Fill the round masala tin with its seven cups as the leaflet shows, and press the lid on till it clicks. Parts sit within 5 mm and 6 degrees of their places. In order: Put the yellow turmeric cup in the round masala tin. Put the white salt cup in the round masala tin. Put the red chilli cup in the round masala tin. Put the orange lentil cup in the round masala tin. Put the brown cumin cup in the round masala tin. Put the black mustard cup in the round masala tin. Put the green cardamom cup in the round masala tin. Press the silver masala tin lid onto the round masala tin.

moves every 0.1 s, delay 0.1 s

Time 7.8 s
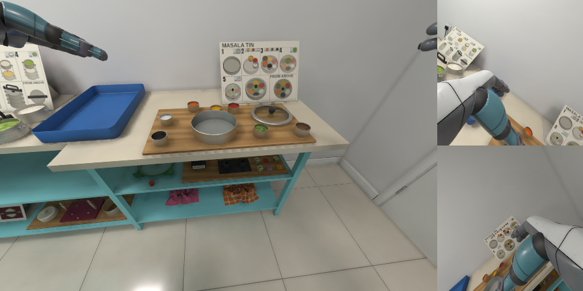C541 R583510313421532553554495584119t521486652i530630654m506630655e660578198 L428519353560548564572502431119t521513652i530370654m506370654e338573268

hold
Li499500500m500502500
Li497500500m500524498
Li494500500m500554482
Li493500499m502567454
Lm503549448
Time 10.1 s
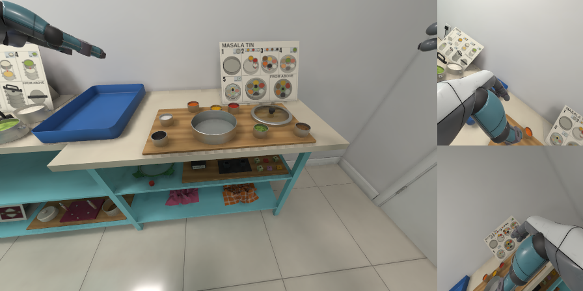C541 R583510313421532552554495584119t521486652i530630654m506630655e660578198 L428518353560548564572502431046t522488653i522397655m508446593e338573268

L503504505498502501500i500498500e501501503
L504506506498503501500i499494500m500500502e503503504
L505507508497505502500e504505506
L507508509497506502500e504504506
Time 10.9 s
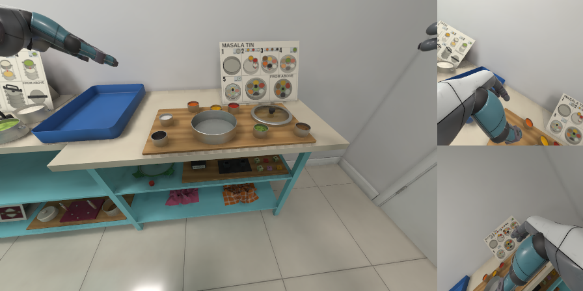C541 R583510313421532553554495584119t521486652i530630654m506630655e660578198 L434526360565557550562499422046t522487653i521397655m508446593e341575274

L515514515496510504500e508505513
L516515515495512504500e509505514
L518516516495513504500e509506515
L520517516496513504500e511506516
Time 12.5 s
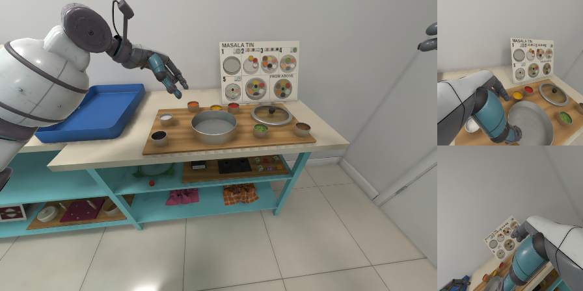C541 R583510313421532553554495584119t521486652i530630654m506630655e660578198 L475554382558580484482493402046t522487653i521397655m508446593e362573305

L530515513503516503500e515486520
L528515514503516503500e514484519
L527515514503515504500e515484519
L525513514504514504500e515482518
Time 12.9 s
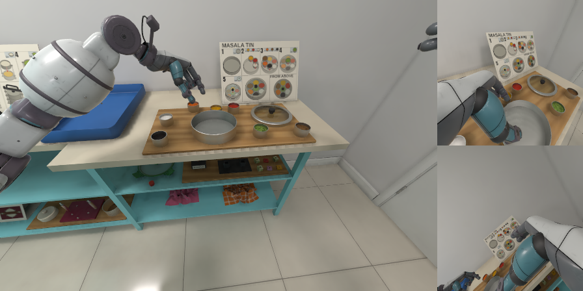C541 R583510313421532552554495584119t521486652i530630654m506630655e660578198 L485560386550583475463494407046t522487653i521397655m508446593e369567314

L523512513504513504500e514481517
L520512514505512504500e513480515
L518512514505512504500e513480514
L515510515505511504500e512479513
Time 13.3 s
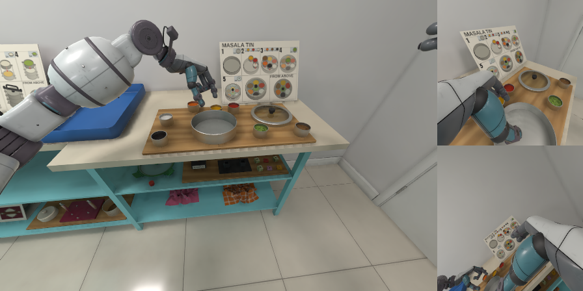C541 R583510313421532553554495584119t521486652i530630654m506630655e660578198 L494566393538588471445496417046t522487653i521397655m508446593e375559321

L513510515505510504500e512480512
L511508516505509504500e512480511
L508507516505508504500e510478509
L506506515506507504500e509478508
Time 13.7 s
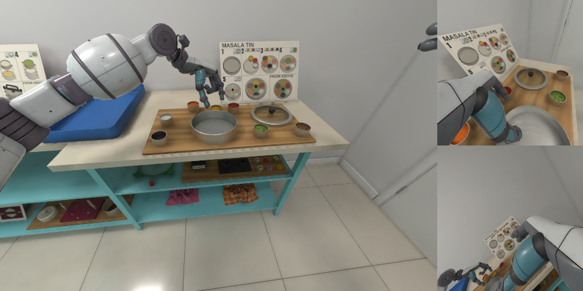C541 R583510313421532552554495584119t521486652i530630654m506630655e660578198 L498570399528592472434497425046t522487653i521397655m508446593e381550326

L504505515506506504500e507479506
L502504515505506504500e507481505
L499504515505505504500e507482505
L499502515505504503500e506482504
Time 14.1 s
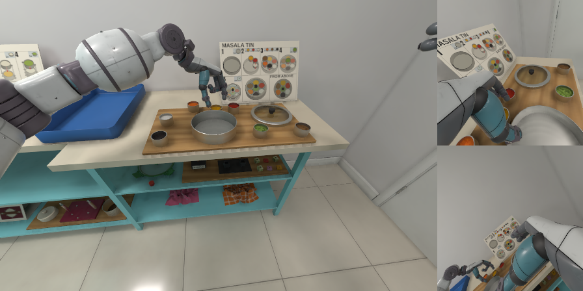C541 R583510313421532552554495584119t521486652i530630654m506630655e660578198 L499572405522594475428498430046t522487653i521397655m508446593e384542328

L498501513505504503500e505483503
L497500512504504503500e506485503
L497500511504503503500e506487503
L497501510504502502500e505489503
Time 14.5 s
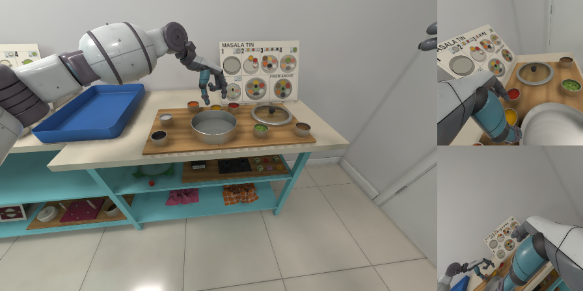C541 R583510313421532553554495584119t521486652i530630654m506630655e660578198 L498573411516597481424499435046t522487653i521397655m508446593e387536330

L497500509503502502500e504491502
L497500507502501502500e501492500
L498499505502501501500e503494502
L499500503e500496500
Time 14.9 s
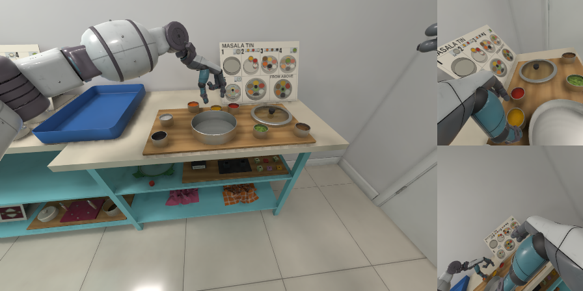C541 R583510313421532552554495584119t521486652i530630654m506630655e660578198 L496572414513598483423500436046t522487653i521397655m508446593e388533330

hold
hold
hold
hold
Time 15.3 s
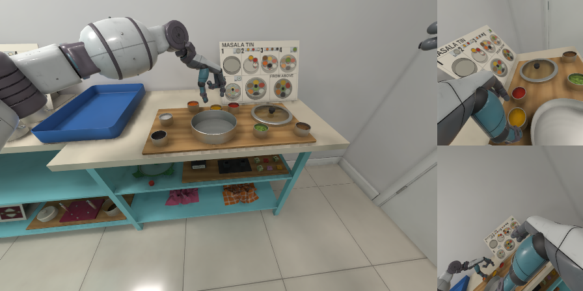C541 R583509313421532552554495584119t521486652i530630654m506630655e660578198 L496572414513598484423500437046t522487653i521397655m508446593e388532330

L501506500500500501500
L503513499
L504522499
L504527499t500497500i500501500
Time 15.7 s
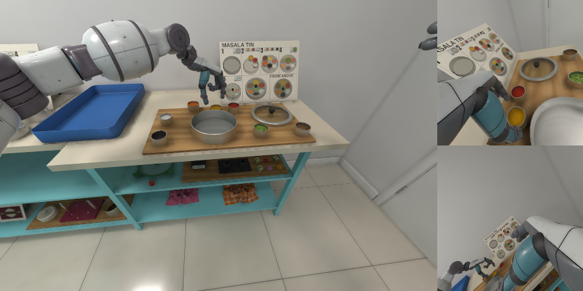C541 R583509313421532552554495584119t521486652i530630654m506630655e660578198 L497577414512598484423500437046t522487653i521397655m508446593e388534330

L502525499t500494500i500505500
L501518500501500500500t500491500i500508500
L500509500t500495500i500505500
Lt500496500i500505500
